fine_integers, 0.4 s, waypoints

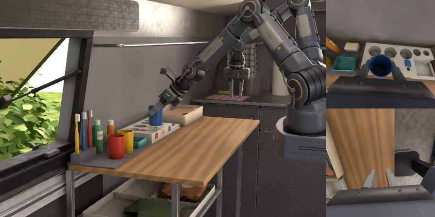R 391 -284 982, 0 0 -100, -100 0 0, 30. L 646 65 946, 70 0 -71, 0 -100 0, 56. Base. Camera 6 1689 1239, 35 -92 -16, -94 -35 0
39147,-28391,98207,22233,-22187,2,3039,64624,6512,94578,29048,42,11937,5615,0,0,0

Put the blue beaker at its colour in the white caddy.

39151,-28394,98200,22228,-22182,10,3039,71921,-3775,93639,29016,25,11956,5238,-1,-24,0
